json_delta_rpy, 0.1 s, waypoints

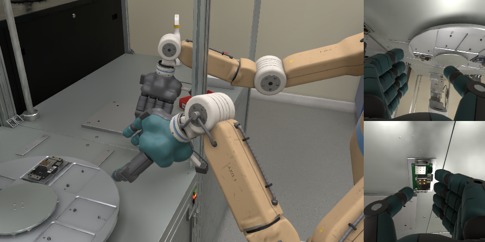R 734 -61 92, 16 10 -98, -10 99 8, 43, tips 0 -37 181, 43 31 184, 14 31 184, -14 31 184, -43 31 184. L 638 290 193, 73 -16 -66, 4 98 -20, 83, tips 0 57 181, 43 -52 183, 14 -52 183, -14 -52 183, -43 -52 183. Camera 295 903 665, 30 -83 -47, -94 -34 1

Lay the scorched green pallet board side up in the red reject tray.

{"right": {"position": {"x": 1.9, "y": 0.5, "z": -8.0}, "rotation": {"roll": 0.1, "pitch": -0.2, "yaw": -0.6}, "grip": 0.18, "thumb": {"thumb_x": 0.0, "thumb_y": 8.7, "thumb_z": 0.0}, "index": {"index_x": 0.0, "index_y": -5.4, "index_z": 0.0}, "middle": {"middle_x": 0.0, "middle_y": -5.4, "middle_z": 0.0}, "ring": {"ring_x": 0.0, "ring_y": -5.4, "ring_z": 0.0}, "little": {"little_x": 0.0, "little_y": -5.4, "little_z": 0.0}}, "left": {"position": {"x": -0.7, "y": -0.9, "z": 0.1}, "rotation": {"roll": 0.1, "pitch": 0.0, "yaw": -0.6}, "thumb": {"thumb_x": 0.0, "thumb_y": -0.6, "thumb_z": 0.0}, "index": {"index_x": 0.0, "index_y": -0.4, "index_z": 0.0}, "middle": {"middle_x": 0.0, "middle_y": 0.2, "middle_z": 0.0}, "ring": {"ring_x": 0.0, "ring_y": 0.2, "ring_z": 0.0}, "little": {"little_x": 0.0, "little_y": 0.2, "little_z": 0.0}}}
